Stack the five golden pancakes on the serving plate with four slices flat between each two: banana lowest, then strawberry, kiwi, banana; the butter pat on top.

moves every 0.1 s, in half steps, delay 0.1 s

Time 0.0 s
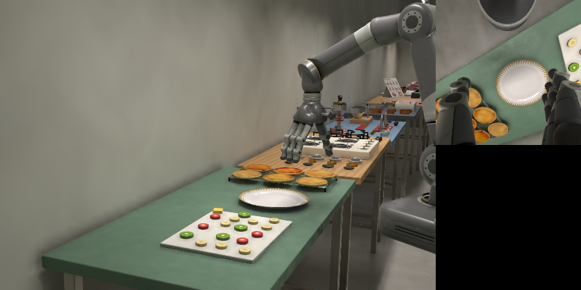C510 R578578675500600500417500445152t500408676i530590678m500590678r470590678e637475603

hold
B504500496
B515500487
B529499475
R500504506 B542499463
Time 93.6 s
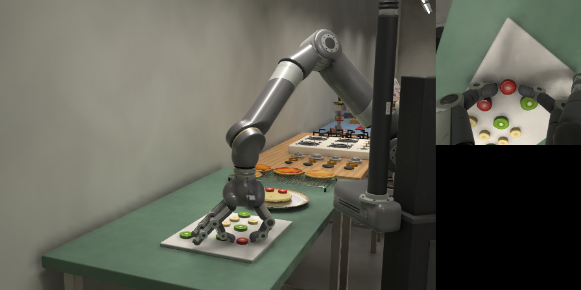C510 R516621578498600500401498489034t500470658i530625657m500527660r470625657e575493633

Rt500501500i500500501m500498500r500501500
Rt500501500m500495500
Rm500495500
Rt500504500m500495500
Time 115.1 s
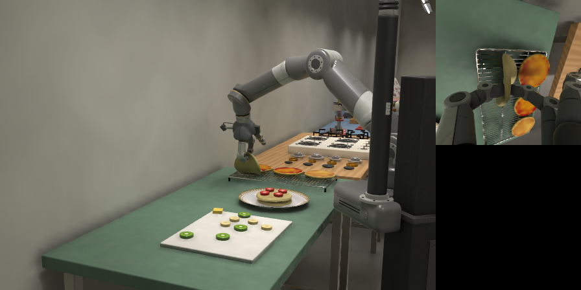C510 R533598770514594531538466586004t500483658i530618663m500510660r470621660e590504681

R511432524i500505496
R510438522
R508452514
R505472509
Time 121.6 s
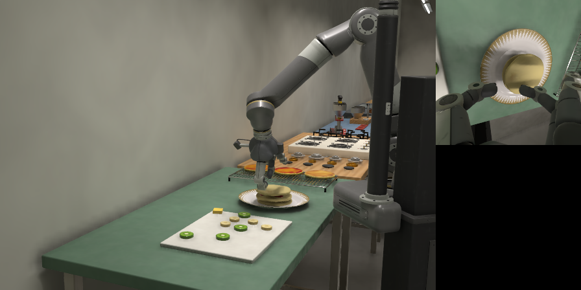C510 R541600668511594531531467589043t500466658i530616664m500532660r470623659e611475636

R480480474494468502500i500506495
R474488468494464502500i500505496
R471498463496462501500i500504496
R467504457496464501500
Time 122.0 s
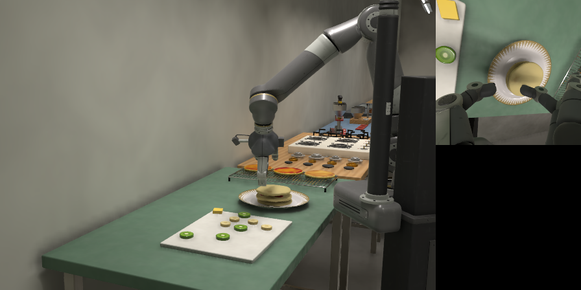C510 R536598661502595530506470595044t500465658i530623659m500533660r470623659e614474633

R465506456494464500500
R462508455494464500500
R462510455494464500500
R462510455494464500500
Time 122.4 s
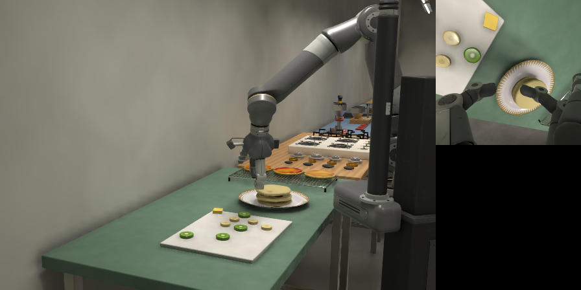C510 R528600651495597525479474594044t500465658i530624657m500533660r470623659e611475634

R463510457494462500500
R462510455494462500500
R464510454496464499500e475508515
R462510455496464499500
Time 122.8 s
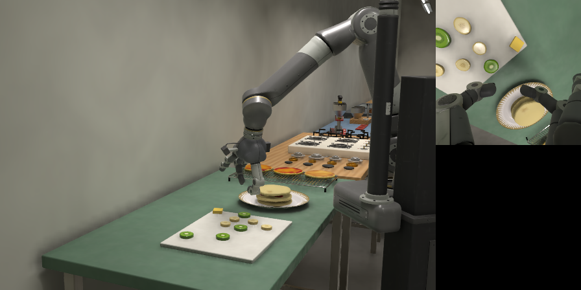C510 R520602642490598520455478587044t500465658i530624657m500533660r470623659e606476636

R463510457495464497500
R462510455495464497500
R462508455495464497500
R462508455495464497500
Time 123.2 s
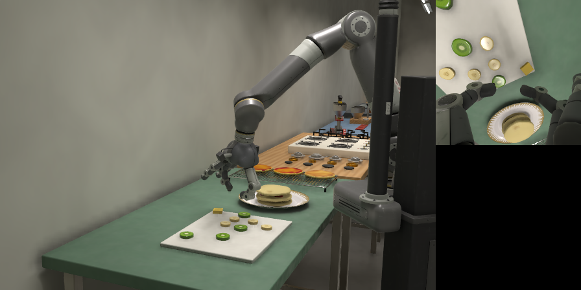C510 R512604631488598514432482571044t500465658i530624657m500533660r470623659e598480639

R463510457495464497500
R462510455495464497500
R462510455497464497500
R462510453497462497500
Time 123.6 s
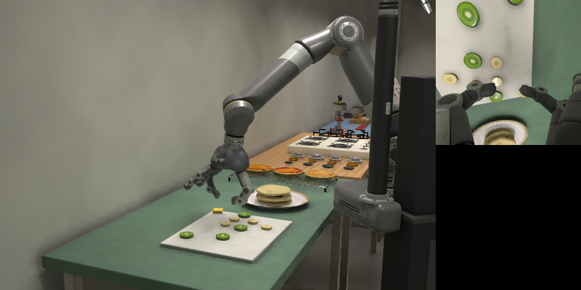C510 R502606619488599507412486546044t500465658i530624657m500533660r470623659e589485642

R460510455497464497500
R463510457499464496500
R462510455499462496500
R462510453498464494500
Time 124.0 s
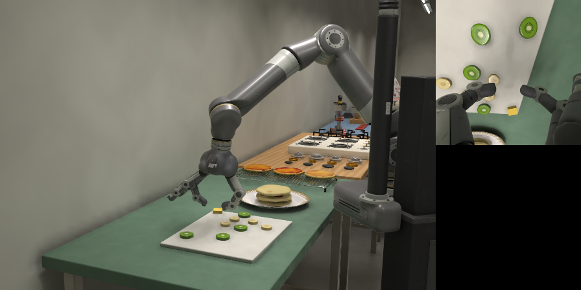C510 R494609609491600502402490519044t500465658i530624657m500533660r470623659e579492643

R460510455498464494500
R460510455499464496500
R465510456499466498500
R465512458499466496500
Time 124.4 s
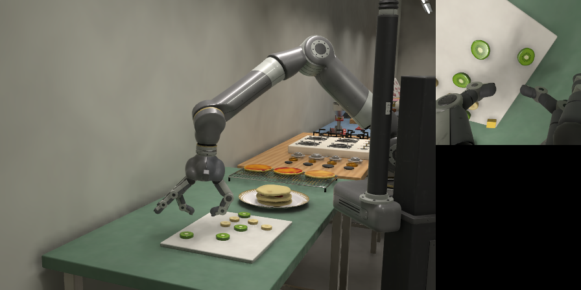C510 R486611600494600500400494494044t500465658i530624657m500533660r470623659e568500641

R465516458501466496500
R466518460501468498500
R474516468501474498500
R482512480499482498500
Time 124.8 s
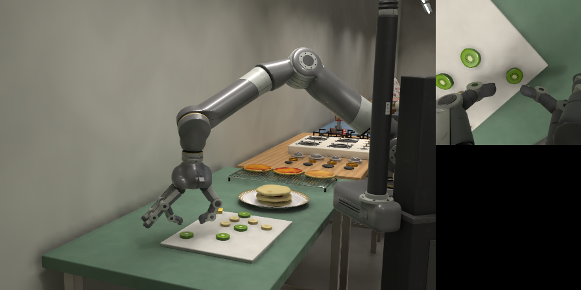C510 R479614591498600499405498469044t500465658i530624657m500533660r470623659e560510636

R491506490500490500500
hold
hold
hold
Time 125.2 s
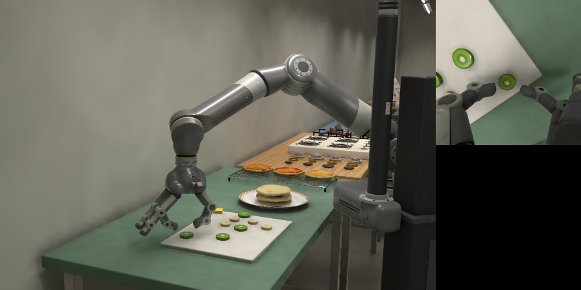C510 R477616589499600500407499463044t500465658i530624657m500533660r470623659e558511635

hold
hold
R502514499
R504526499
